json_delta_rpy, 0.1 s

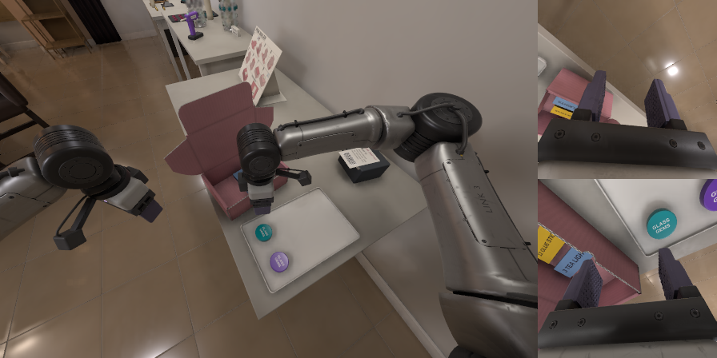R 453 -96 121, 0 0 -100, -96 27 0, 70. L 502 170 162, 0 0 -100, 68 73 0, 50. Base. Head -22 55. Camera 227 -27 532, 54 -22 -82, -37 -93 0

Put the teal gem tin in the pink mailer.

{"right": {"position": {"x": -16.4, "y": 5.0, "z": -10.4}, "rotation": {"roll": 0.0, "pitch": -0.2, "yaw": 6.5}}}
